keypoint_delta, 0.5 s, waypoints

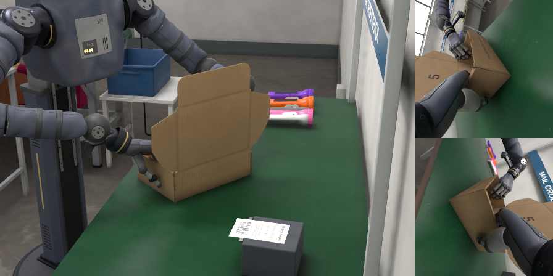R -123 680 1408, 47 84 -28, 66 -13 74, 3, tips 16 36 124, 23 54 125, 3 54 125, -12 54 121, -27 55 109. L 63 688 1587, 25 87 -42, 78 7 62, 7, tips 16 -43 123, 22 -65 124, 4 -66 124, -13 -66 121, -27 -68 109. Base. Camera 1478, 0 37 93, 100 1 0

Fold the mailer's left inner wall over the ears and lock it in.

R500500501505500505498501498t503531485i497483492m502490495r501498499l500499500 L499514502501493486512494495t499490496i500501500m500501499r500502499l499500500 B500500500
